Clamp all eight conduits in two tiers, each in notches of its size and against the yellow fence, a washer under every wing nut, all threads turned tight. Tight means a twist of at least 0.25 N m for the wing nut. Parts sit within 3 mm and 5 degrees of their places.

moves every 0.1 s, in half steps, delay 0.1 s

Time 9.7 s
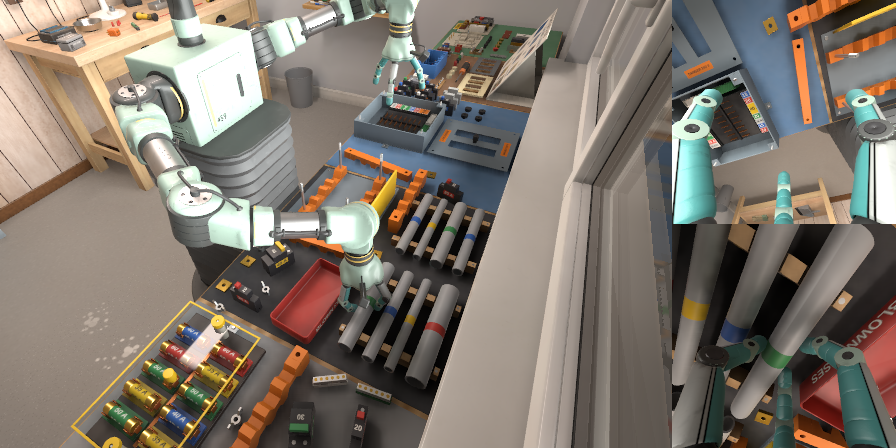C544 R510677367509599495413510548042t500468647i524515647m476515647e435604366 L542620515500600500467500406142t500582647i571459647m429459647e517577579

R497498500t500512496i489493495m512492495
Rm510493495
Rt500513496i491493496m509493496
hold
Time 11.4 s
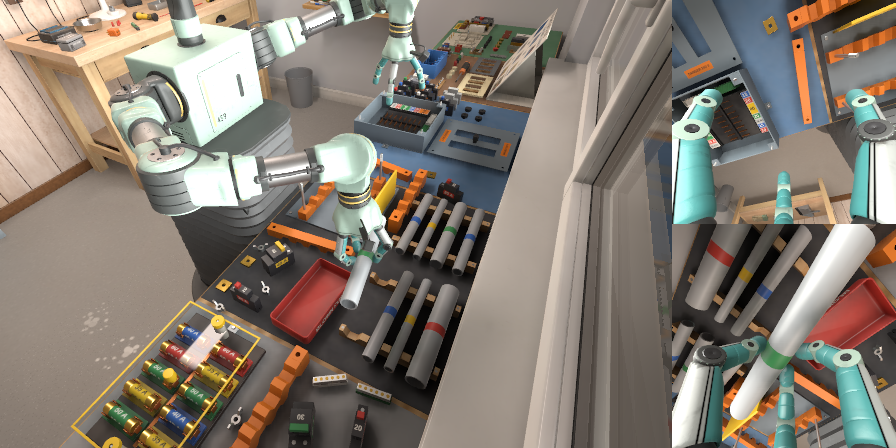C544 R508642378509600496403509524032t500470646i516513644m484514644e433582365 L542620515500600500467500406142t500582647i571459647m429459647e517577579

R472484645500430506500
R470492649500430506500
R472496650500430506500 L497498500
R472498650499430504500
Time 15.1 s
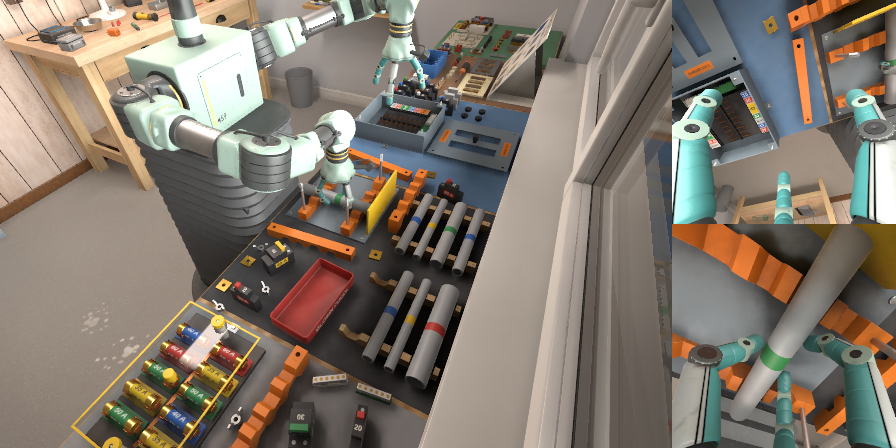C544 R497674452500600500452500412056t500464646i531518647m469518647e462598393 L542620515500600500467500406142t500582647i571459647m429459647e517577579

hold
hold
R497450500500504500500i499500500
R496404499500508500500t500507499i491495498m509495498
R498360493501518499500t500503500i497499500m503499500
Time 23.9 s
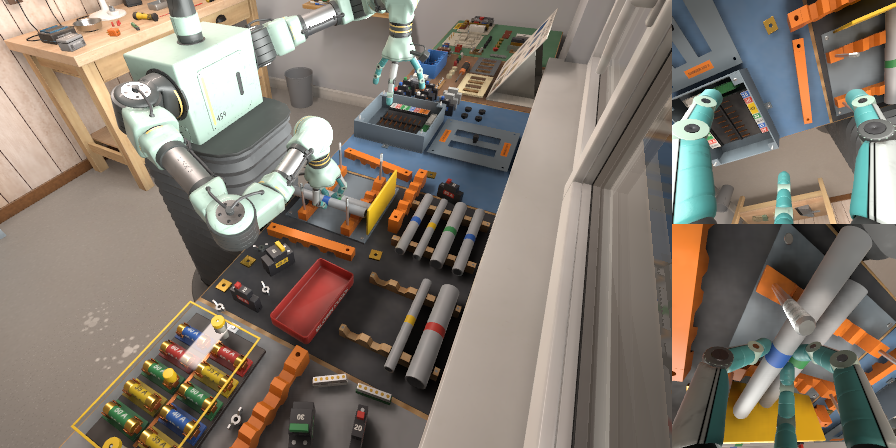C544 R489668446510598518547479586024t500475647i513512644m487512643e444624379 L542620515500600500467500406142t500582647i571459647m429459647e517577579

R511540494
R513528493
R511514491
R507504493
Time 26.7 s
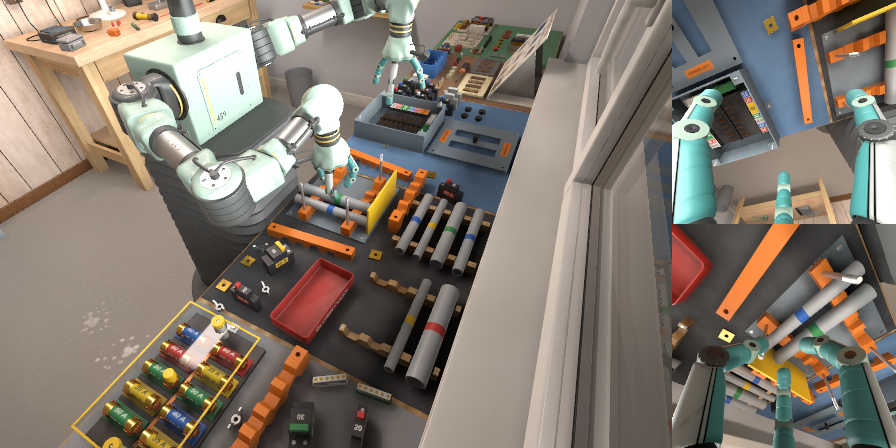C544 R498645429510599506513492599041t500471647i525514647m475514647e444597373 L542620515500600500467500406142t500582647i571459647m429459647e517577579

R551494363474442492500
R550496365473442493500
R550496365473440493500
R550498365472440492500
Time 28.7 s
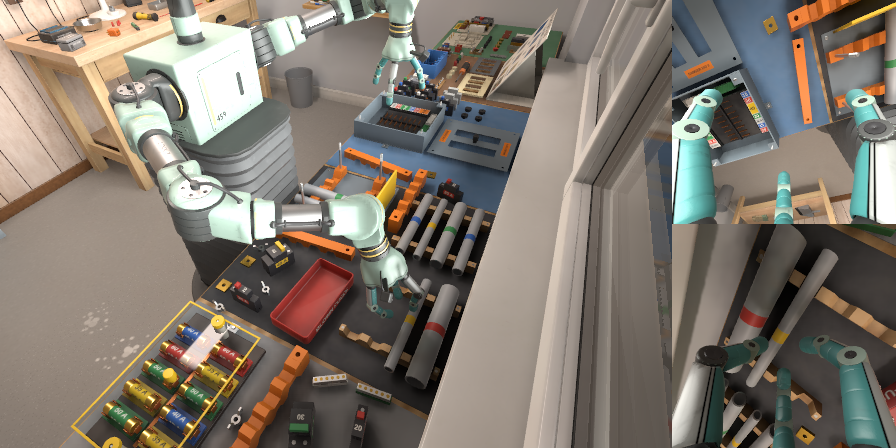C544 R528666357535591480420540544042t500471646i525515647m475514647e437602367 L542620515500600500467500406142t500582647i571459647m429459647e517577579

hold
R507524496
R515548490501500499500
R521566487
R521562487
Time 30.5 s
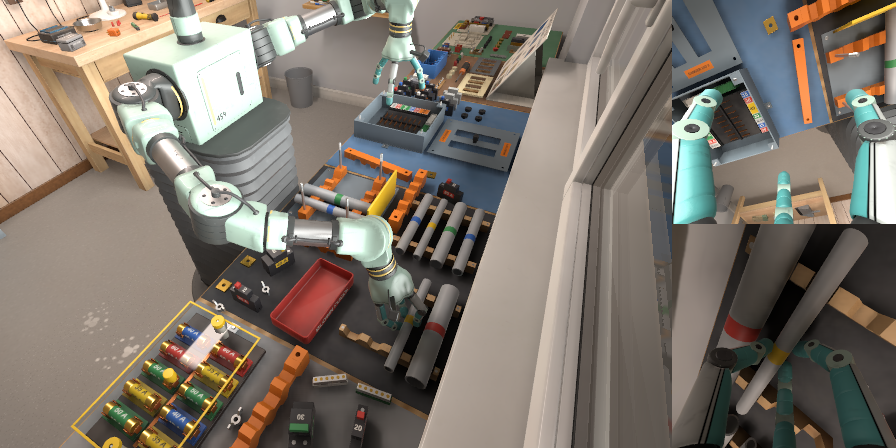C544 R532677355536591481420541544024t500477647i515510646m485510646e442609372 L542620515500600500467500406142t500582647i571459647m429459647e517577579

hold
Rt500514494i493493496m506493496
Rt500513495i495493497m505492497
hold
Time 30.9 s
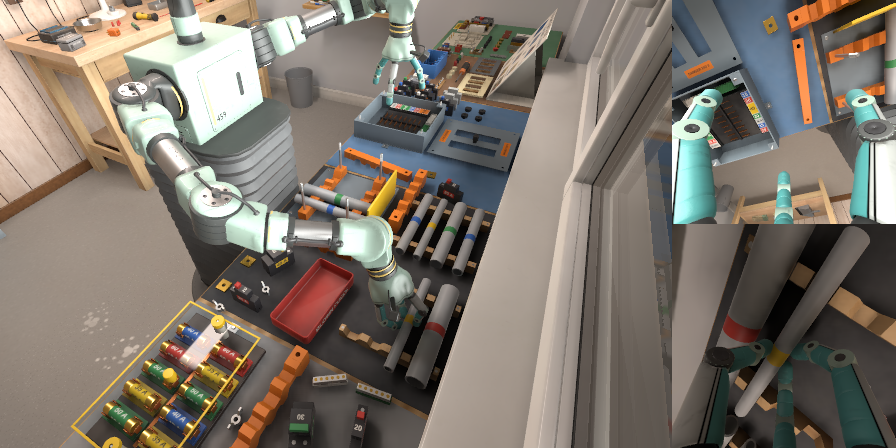C544 R532677355536591481420541544020t500477647i513509644m487509644e442609372 L542620515500600500467500406142t500582647i571459647m429459647e517577579

hold
R496494501i496493497m504492497
R490476504
R482452510i497492498m504491497
R478412512500498500500
R476380513499494501500i492494496m509493495
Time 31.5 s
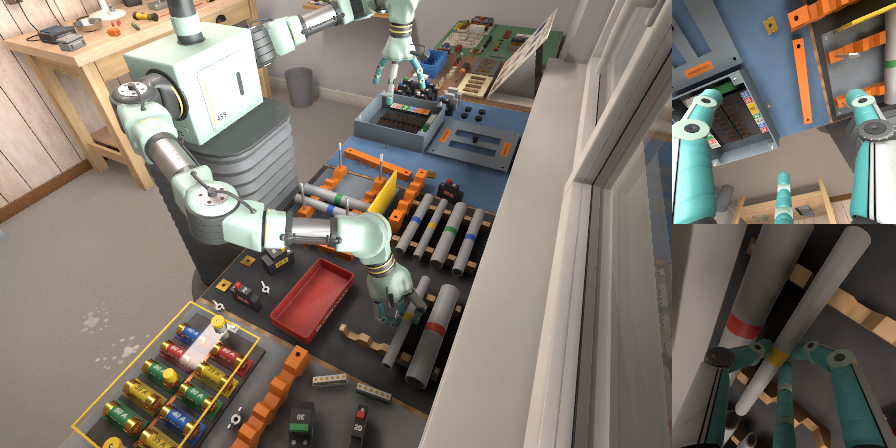C544 R531672356536591481420541544020t500477647i513509645m487509645e439606370 L542620515500600500467500406142t500582647i571459647m429459647e517577579

R479360519500490503500
R481358534497484506500
R477380567497470511500
R472410598496454516500i495493496m506492496
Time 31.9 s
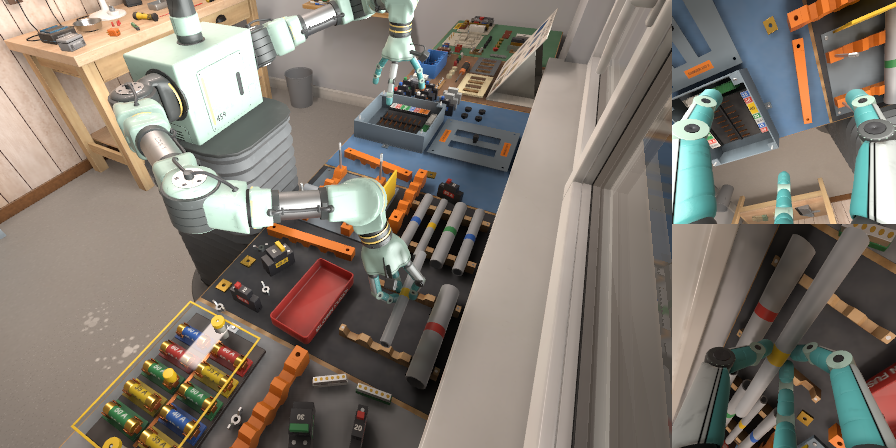C544 R528652360535592482416539538018t500478647i511510644m490510644e436593366 L542620515500600500467500406142t500582647i571459647m429459647e517577579

R464446627496444518500
R462472641495442520500
R460488648495442520500
R459494649495442520500t500512495i496492496m505491496
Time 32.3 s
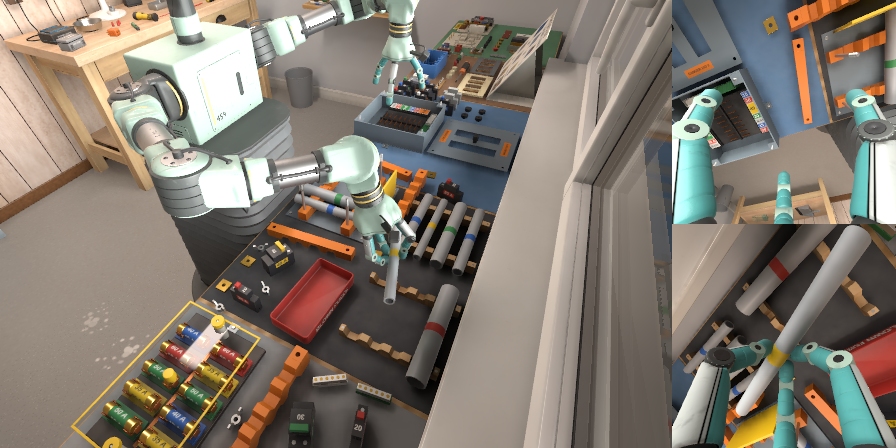C544 R523646380530595489405531510018t500478647i511509644m490510644e437586367 L542620515500600500467500406142t500582647i571459647m429459647e517577579

R459496649496442518500
R460496651496442518500
R460498651496442518500
R460498651496442518500
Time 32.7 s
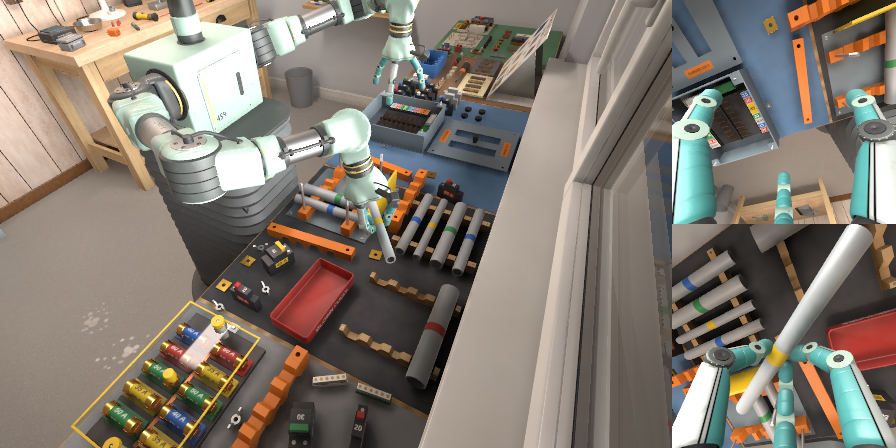C544 R517646404523597495404521480018t500478647i511509643m489509644e442582371 L542620515500600500467500406142t500582647i571459647m429459647e517577579

R460496651495442520500
R459496649495444520500
R459496649495444520500i497492497m504491496
R459498649496444518500
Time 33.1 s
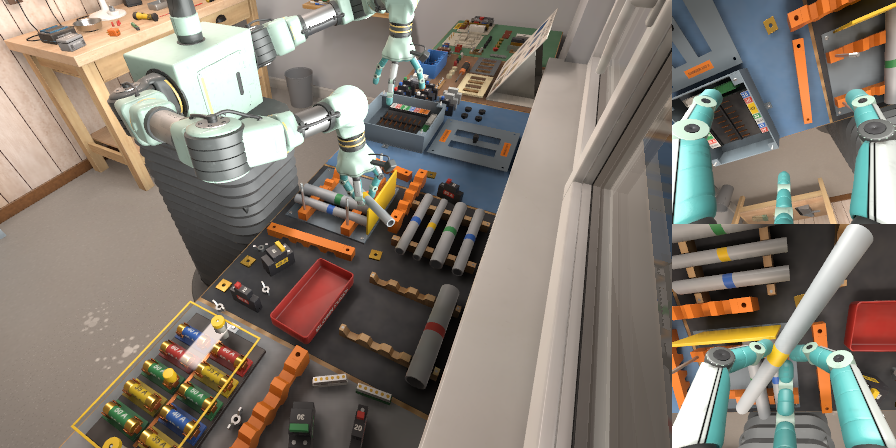C544 R510645427514599497413511451018t500478647i511509643m489509644e451579381 L542620515500600500467500406142t500582647i571459647m429459647e517577579

R459498649496444518500
R460500651496444518500
R460508648496444518500
R463522642496444518500
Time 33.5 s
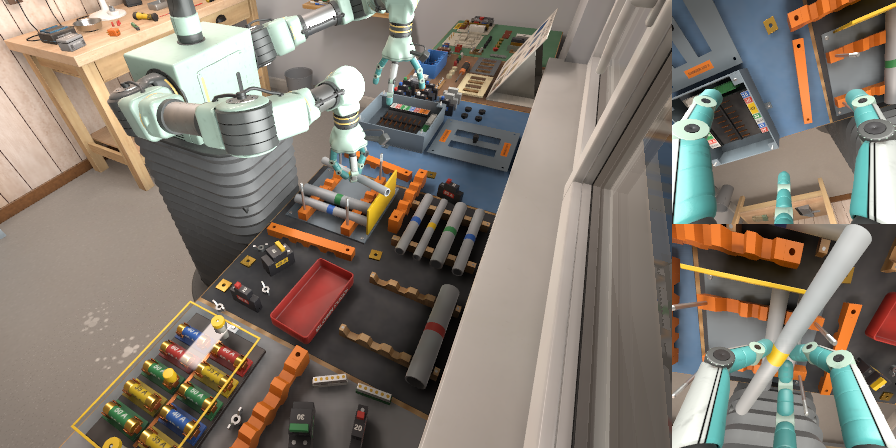C544 R504646450505600497431501428018t500477647i511509643m489509644e461576395 L542620515500600500467500406142t500582647i571459647m429459647e517577579

R470556612496452516500
R477588578497462511500
R485606538499476507500i498492498m503491497
R490600516
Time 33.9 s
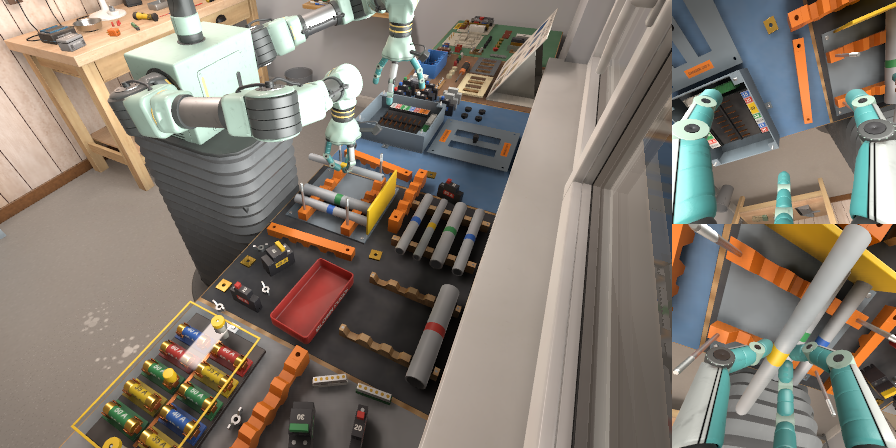C544 R501657465498600495449495414018t500477647i511509644m489509644e469582407 L542620515500600500467500406142t500582647i571459647m429459647e517577579

R494572503
R494544500
hold
hold
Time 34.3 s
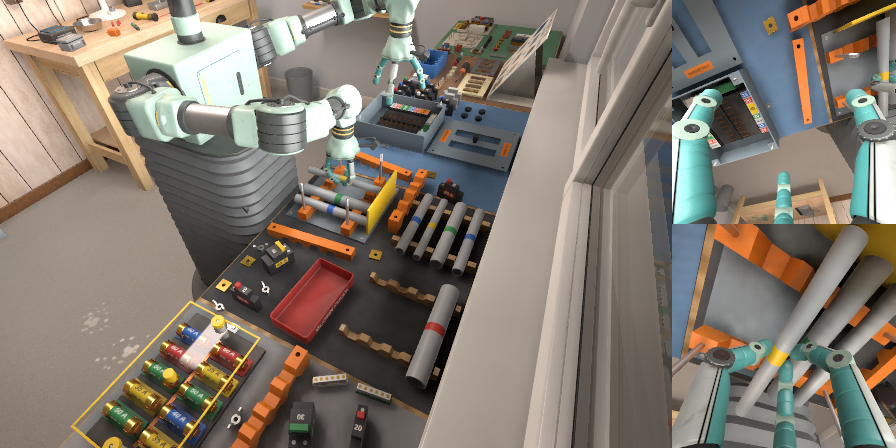C544 R500667465497600495451495413018t500477647i512508644m489509644e470589408 L542620515500600500467500406142t500582647i571459647m429459647e517577579

hold
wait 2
Rt500514494m502490497
R499506496
R500522492
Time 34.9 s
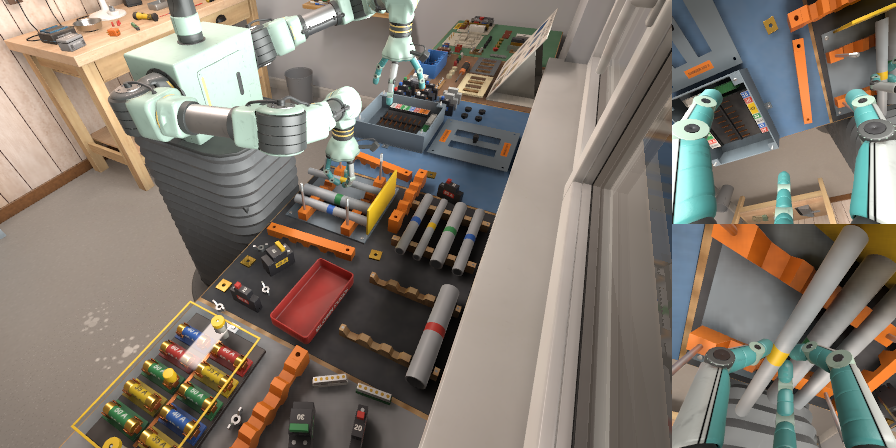C544 R500667465497600496451495413018t500477647i512508644m489508644e470589408 L542620515500600500467500406142t500582647i571459647m429459647e517577579

R503536489t500513495i494495496m507494496
R505542489
R507534490
R511522491
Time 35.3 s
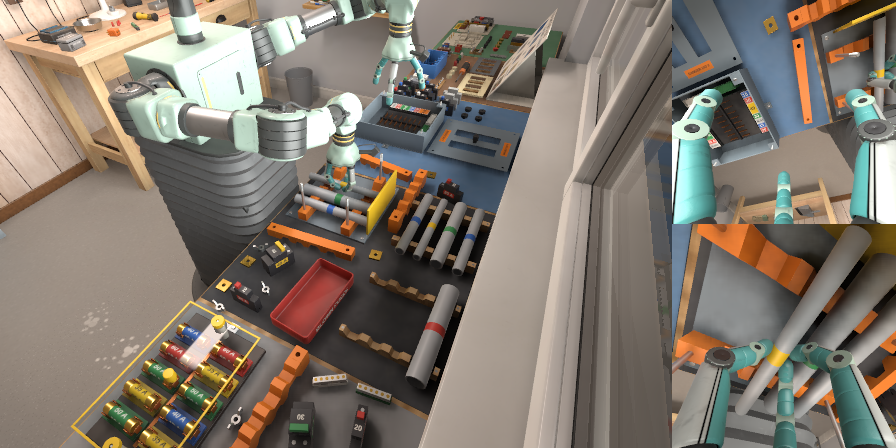C544 R501672464497600496451495413018t500478647i510509643m490509644e470593407 L542620515500600500467500406142t500582647i571459647m429459647e517577579

R510508493
hold
Rt500511496i497494498m504494497
R500498497t500504497i503498500m497498499
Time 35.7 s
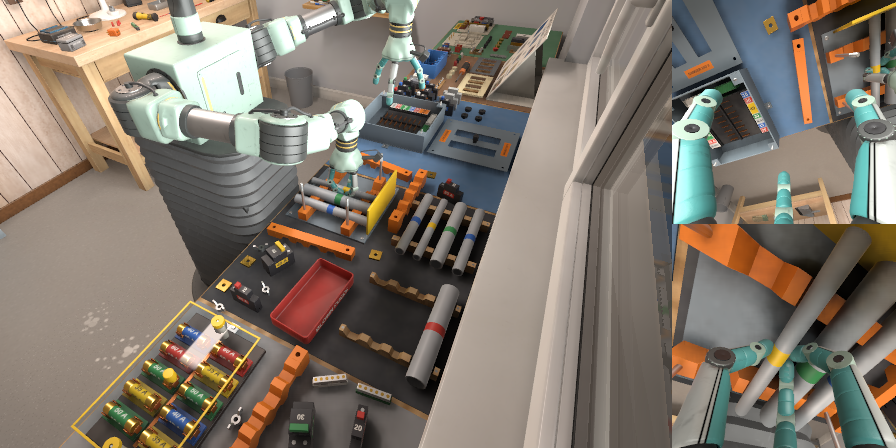C544 R502674463497600496451495413017t500478647i510510643m490509644e470594408 L542620515500600500467500406142t500582647i571459647m429459647e517577579

Rt500497499i511503503m489503502
Rt500495500i513504503m487504503
R499498499500502500500t500495500i514504503m487504503
Ri508503501m493503501
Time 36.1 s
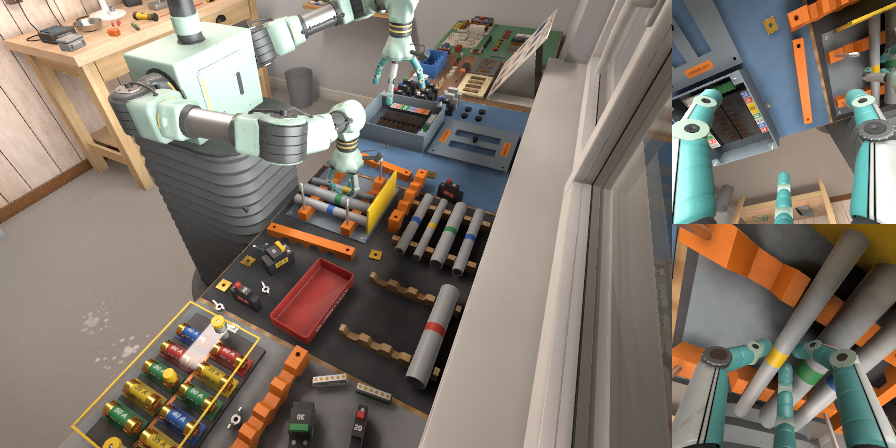C544 R503674463498600496451495413032t500474646i520512646m480512646e470594408 L542620515500600500467500406142t500582647i571459647m429459647e517577579

Rt500499500i505503501
hold
hold
hold
R497452500t500491500i511508500m490506500 L518496534
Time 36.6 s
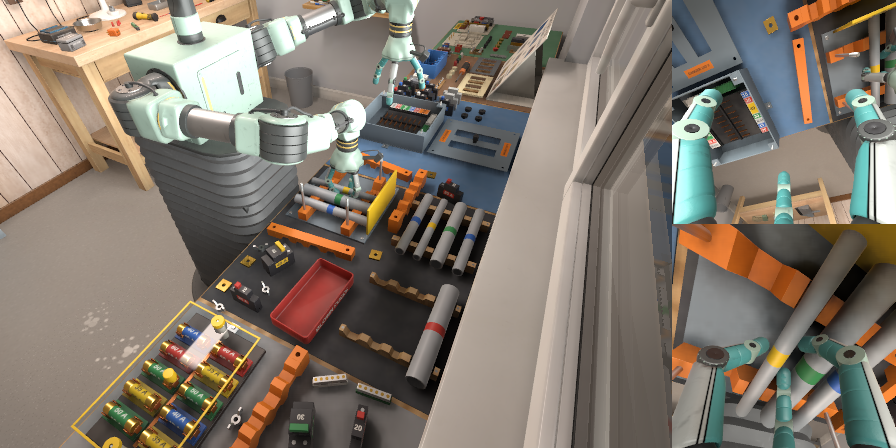C544 R503674463497600495451495413040t500472646i525513646m476514646e470594408 L542620515500600500467500406142t500582647i571459647m429459647e517577579

R497408500501504499500t500485500i518513500m483510500e496450493 L534496563
R500366500501510496500i519513499 L535496567501498499500
R500356494503518491500i509506500m494504500 L521496548
R506366467504528487500i499499500
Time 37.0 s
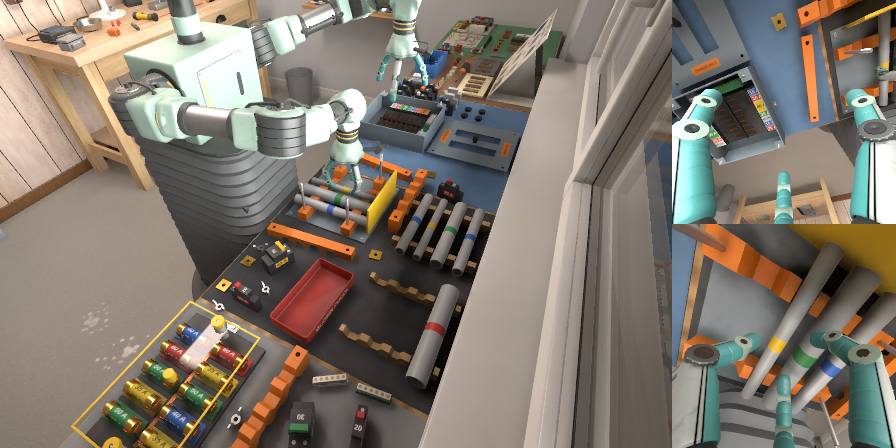C544 R503662463498600496448496414073t500459647i541524646m461522646e469584406 L546620523500600500467500405142t500582647i571459647m429459647e515577584

R514386430505538483500m502499500
R524420395505544480500i496497500
R530452374507548479500
R534476364507548479500
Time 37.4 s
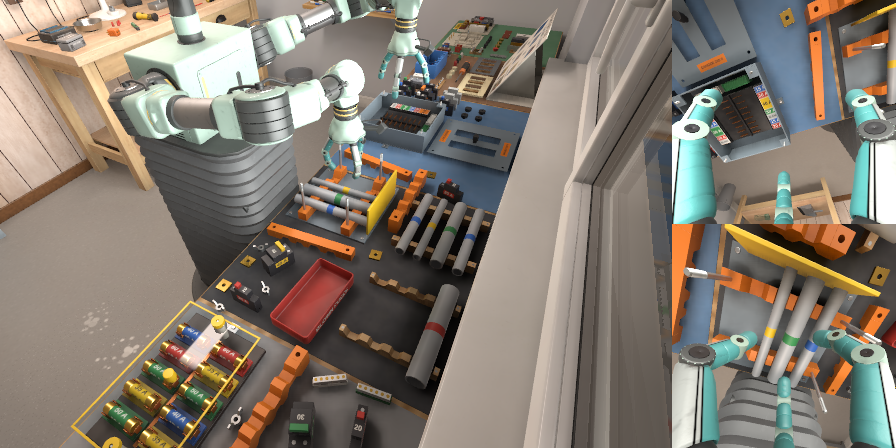C544 R506645453507600498433503426071t500457647i538522647m462522646e461576394 L547620524500600500468500405142t500582647i571459647m429459647e514577584

R537490358507550479500 L497498500
R538496356504550479500
R537498355504550479500
R537498355504548479500
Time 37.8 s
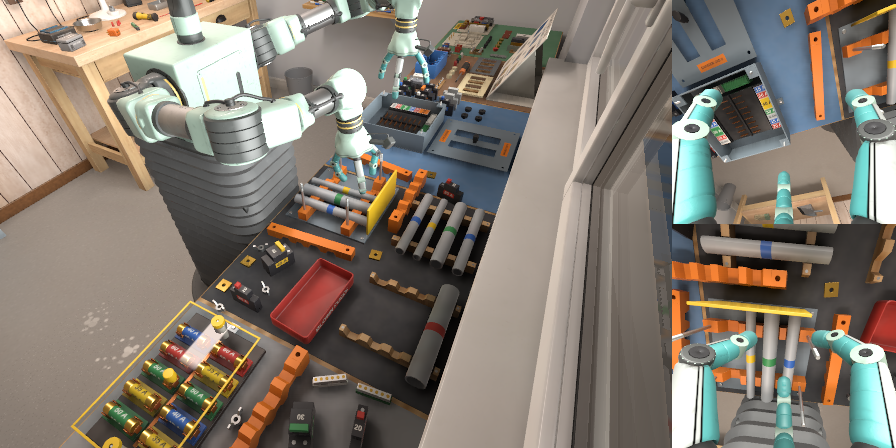C544 R513643431517598498417514446070t500457647i538522647m462522646e452578381 L547620524500600500468500405142t500582647i571459647m429459647e514577585

R537498355505548477500
R537498355505548477500
R537498355505550477500
R537498355505550477500
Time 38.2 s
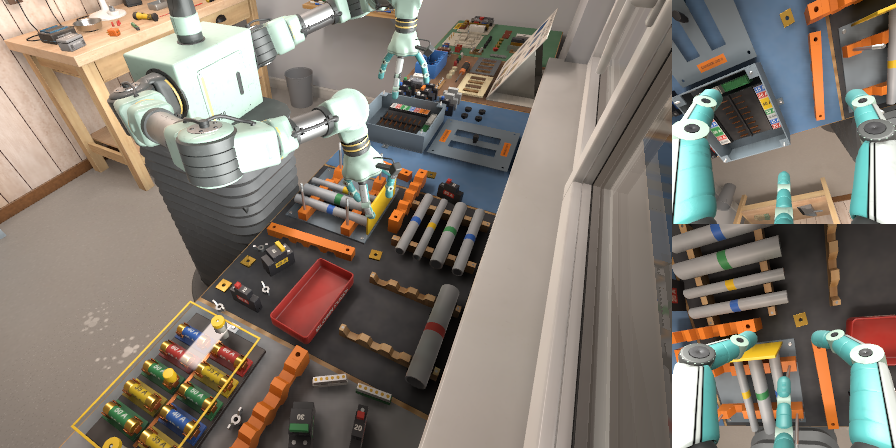C544 R519643409528596495408525469070t500457647i538522647m462522646e443581372 L547620524500600500468500405142t500582647i571459647m429459647e514577585

R537498355505550477500
R537498355505550477500
R537500355505550477500
R537500355505548477500
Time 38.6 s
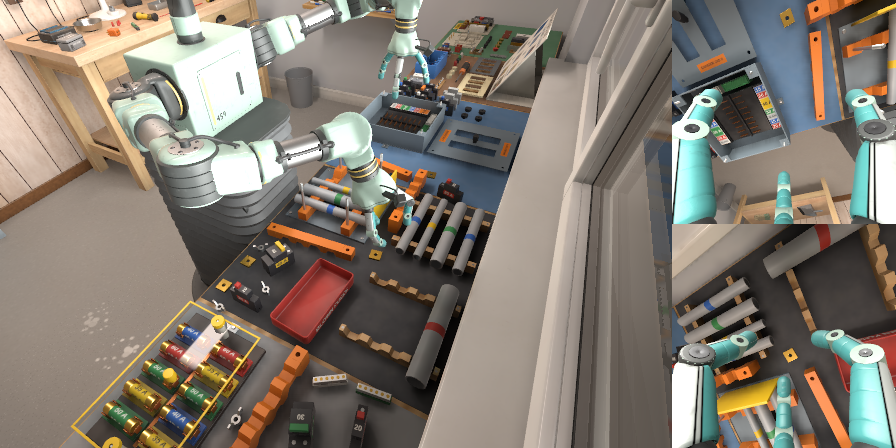C544 R526643387537593490407536495070t500457647i538522647m462522646e437586368 L547620524500600500468500405142t500582647i571459647m429459647e514577585

R537502358505548477500
R536514359505550477500
R534530366505552477500
R526566395504546479500
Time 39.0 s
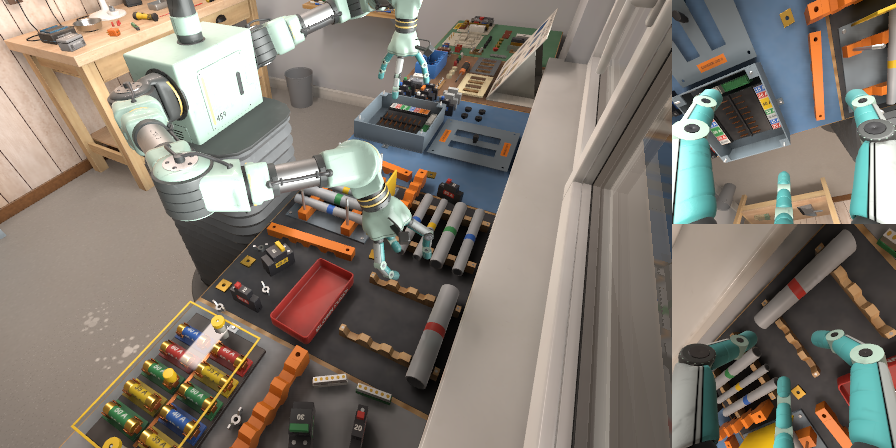C544 R532644365544588483414546520070t500457647i538522647m462522646e436591367 L547620524500600500468500405142t500582647i571459647m429459647e514577585

R520596425504538482500
R515616456501528487500
R512616476501518490500
R511586488500510494500
